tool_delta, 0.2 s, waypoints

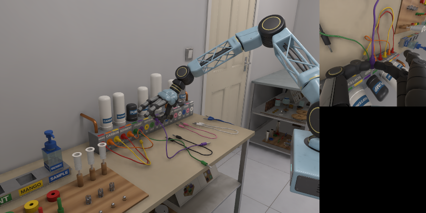R -25 476 1180, -57 76 -32, -56 -64 -53, 6, tips 0 -17 157, 30 94 177, 0 12 160, -30 94 176. Base. Camera 1415, 0 33 95, 100 0 0

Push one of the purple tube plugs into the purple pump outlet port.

R477465556491501502494t500523485i500500500m500464471r500500500 B500500500
